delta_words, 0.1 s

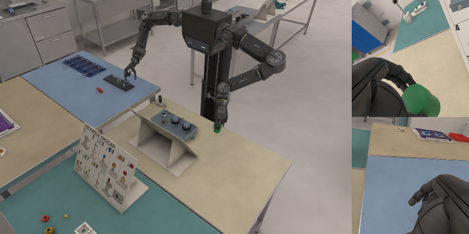R -336 933 1533, 13 88 -45, -96 0 -27, 32, tips 13 8 104, 13 70 105, 5 37 62, -8 34 55, -18 33 50. L 213 933 1035, 0 100 0, 16 0 99, 39, tips 13 -14 104, 20 -66 105, 5 -65 105, -9 -35 47, -18 -35 43. Base. Camera 1154, -1 64 76, 100 2 0

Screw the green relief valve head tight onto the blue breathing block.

R right 0 tipaway 0t500500500i500501500m500500500r500500500l500500499 L up 1 tipaway 0 close 15t501478495i499512498m500511498r500500500l500500500 B501482433
